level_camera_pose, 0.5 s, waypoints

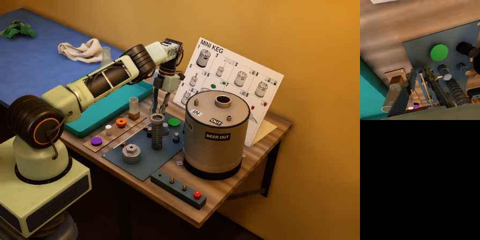R -49 991 1356, -19 95 -24, 79 0 -61, 25. Base. Camera 1813, 3 60 80, 100 -5 0
R488748589481595476579500439025 B500500500

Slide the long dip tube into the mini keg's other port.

R488749589481595476579501439000
